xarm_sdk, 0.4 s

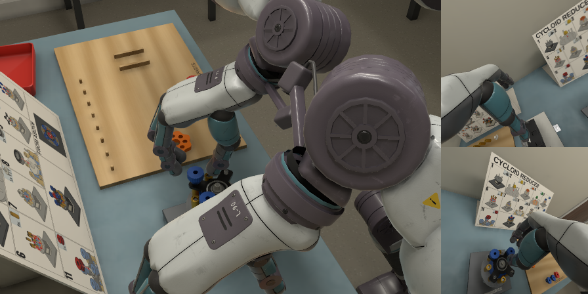R 650 13 952, 3 -3 -100, 84 -54 5, 31, tips 21 32 154, 33 84 155, 9 83 154. L 734 276 1048, 0 0 -100, -100 0 0, 119, tips 22 14 152, 30 -130 154, 6 -130 154. Camera 824 529 1538, -27 -65 -72, -93 37 1
right.set_servo_cartesian([649.8, 12.9, 952.4, 177.3, 0.6, 57.5])
right.set_gripper_position(220)
right.move_thumb(20.9, 32.2, 153.6)
right.move_index(33.4, 83.5, 155.1)
right.move_middle(8.7, 83.3, 154.3)
left.set_servo_cartesian([734.0, 276.1, 1047.5, -180.0, 0.0, -90.0])
left.set_gripper_position(850)
left.move_thumb(21.6, 13.6, 151.9)
left.move_index(29.9, -129.6, 153.6)
left.move_middle(5.8, -130.1, 154.5)

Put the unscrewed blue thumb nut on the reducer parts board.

right.set_servo_cartesian([650.3, 12.6, 950.7, 179.9, 0.4, 57.5])
right.move_thumb(20.9, 32.3, 153.6)
right.move_index(33.4, 83.6, 155.2)
right.move_middle(8.9, 84.0, 154.4)
left.set_servo_cartesian([734.3, 276.1, 1047.0, -180.0, 0.1, -90.0])
